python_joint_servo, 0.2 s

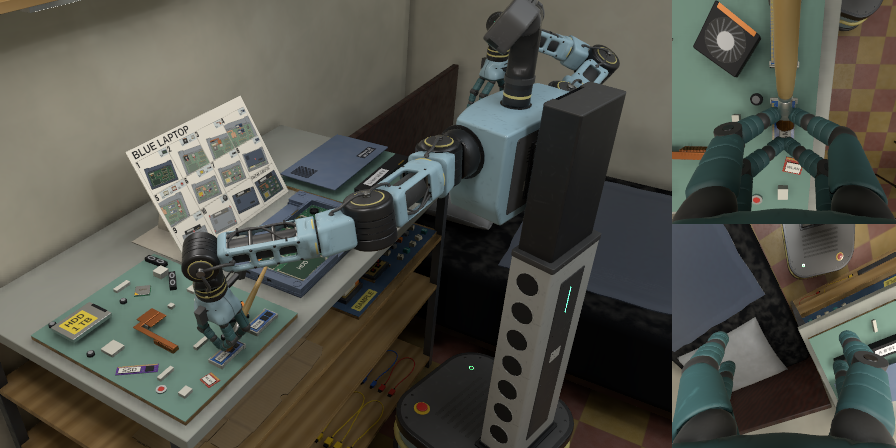R joints 113 85 -82 135 115 -110 -24, 300 -291 1043, 0 0 -100, 20 98 0, 112, tips 19 -66 131, 19 66 131, -19 66 131, -19 -66 131. L joints 85 109 -96 56 105 -89 -39, 176 726 874, 5 -17 -98, -97 -26 0, 5, tips 18 11 130, 19 -10 131, -19 -5 129, -19 5 129. Torso joints 636. Base. Camera -671 1227 1740, 62 -58 -53, -69 -73 0
right.servo_j([1.972, 1.485, -1.423, 2.362, 2.002, -1.919, -0.415])
right.gripper.move(0.112)
right.move_thumb(0.019, -0.066, 0.131)
right.move_index(0.019, 0.066, 0.131)
right.move_middle(-0.019, 0.066, 0.131)
right.move_ring(-0.019, -0.066, 0.131)
left.servo_j([1.488, 1.898, -1.668, 0.974, 1.831, -1.552, -0.683])
left.gripper.move(0.005)
left.move_thumb(0.018, 0.011, 0.130)
left.move_index(0.019, -0.010, 0.131)
left.move_middle(-0.019, -0.005, 0.129)
left.move_ring(-0.019, 0.005, 0.129)
torso.move(0.636)
base.move(0.000, 0.000, 0.000)

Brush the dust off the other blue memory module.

right.servo_j([1.973, 1.483, -1.423, 2.362, 2.003, -1.920, -0.413])
left.servo_j([1.491, 1.854, -1.682, 0.885, 1.842, -1.558, -0.728])
left.gripper.move(0.000)
left.move_thumb(0.019, -0.011, 0.118)
left.move_index(0.019, 0.025, 0.107)
left.move_middle(-0.019, 0.025, 0.108)
left.move_ring(-0.019, -0.025, 0.108)
